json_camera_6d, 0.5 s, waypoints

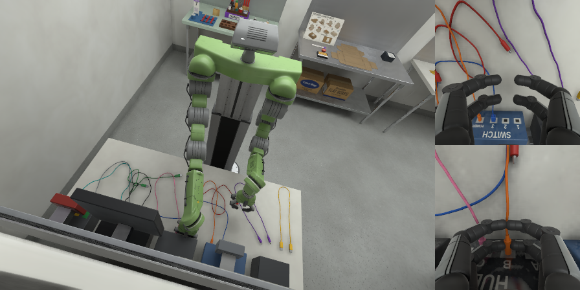R -160 438 1014, -24 55 80, 94 35 4, 0, tips 19 -7 131, 18 5 130, -18 10 129, -18 -10 129. L 120 325 1051, -17 65 74, 96 27 -2, 19, tips 19 17 131, 18 -17 131, -18 -17 131, -18 18 130. Base. Camera 1124, 14 -57 -81
{"right": {"position": [-0.160, 0.438, 1.014], "rotation": [0.262, -0.761, 0.593, 0.936, 0.351, 0.038], "gripper": 0.000, "thumb": [0.019, -0.007, 0.131], "index": [0.018, 0.005, 0.130], "middle": [-0.018, 0.010, 0.129], "ring": [-0.018, -0.010, 0.129]}, "left": {"position": [0.120, 0.325, 1.051], "rotation": [0.214, -0.713, 0.668, 0.962, 0.271, -0.020], "gripper": 0.019, "thumb": [0.019, 0.017, 0.131], "index": [0.018, -0.017, 0.131], "middle": [-0.018, -0.017, 0.131], "ring": [-0.018, 0.018, 0.130]}, "base": [0.000, 0.000, 0.000]}

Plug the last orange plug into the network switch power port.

{"right": {"position": [-0.162, 0.442, 1.004], "rotation": [0.253, -0.746, 0.616, 0.936, 0.350, 0.039], "gripper": 0.000, "thumb": [0.018, 0.016, 0.110], "index": [0.018, -0.028, 0.097], "middle": [-0.018, -0.021, 0.102], "ring": [-0.018, 0.021, 0.101]}, "left": {"position": [0.120, 0.326, 1.050], "rotation": [0.215, -0.714, 0.666, 0.962, 0.271, -0.019], "gripper": 0.019, "thumb": [0.019, 0.018, 0.131], "index": [0.018, -0.017, 0.131], "middle": [-0.018, -0.017, 0.131], "ring": [-0.018, 0.018, 0.130]}, "base": [0.000, 0.000, 0.000]}
